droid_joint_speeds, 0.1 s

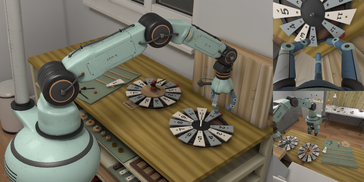R joints 13 60 57 -1 56 -28, 650 -163 113, 3 -4 -100, 96 27 2, 50, tips 0 -33 146, 29 17 147, -29 16 147. Torso joints 318. Base. Camera -429 -983 974, 52 68 -51, 80 -61 0

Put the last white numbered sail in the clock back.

[-0.33, -0.29, 0.58, -0.03, -0.29, 0.04, 0.64, 0.000, 0.000, 0.000, 0.000, 0.000, 0.000, 0.000, 0.000, 0.000, 0.000, 0.000, 0.000, 0.00]
